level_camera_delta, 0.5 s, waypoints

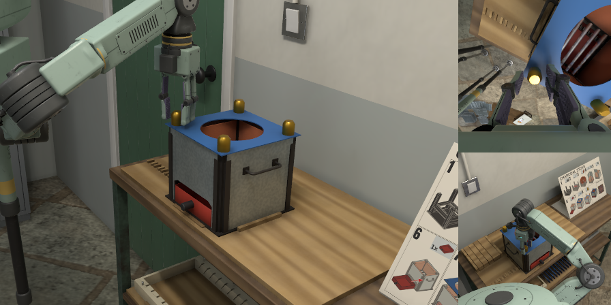R -101 376 1107, 0 100 0, 91 0 -42, 42. Base. Camera 600, 1 39 92, 100 -4 0

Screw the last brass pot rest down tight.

R500500500500375500500 B500500500
